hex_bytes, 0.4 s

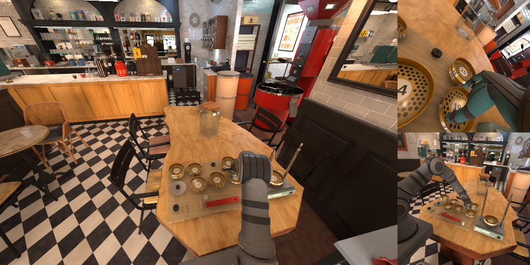R 218 719 594, 0 100 0, 19 0 98, 43, tips 13 1 105, 12 77 106, 5 37 62. Base. Camera 788, 0 56 83, 100 0 0

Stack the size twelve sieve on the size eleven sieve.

C286407BE8017FC66A764800800800800800800800801810800800800
